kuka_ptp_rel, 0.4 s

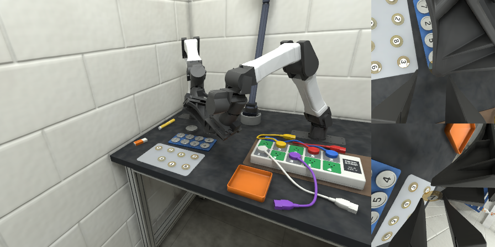R joints 34 -17 134 15 97 70, 349 -82 120, 68 30 -67, 37 65 66, 31. L joints 35 34 72 68 61 107, 366 -60 115, -20 -46 -87, -94 34 3, 48. Camera 1014 251 455, -77 -50 -40, -52 85 -7

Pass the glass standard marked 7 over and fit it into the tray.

R: GRIP(29.9)
L: PTP_REL {A1 1.44, A2 0.00, A3 0.00, A4 -0.90, A5 -1.82, A6 -0.74}
L: GRIP(48.3)
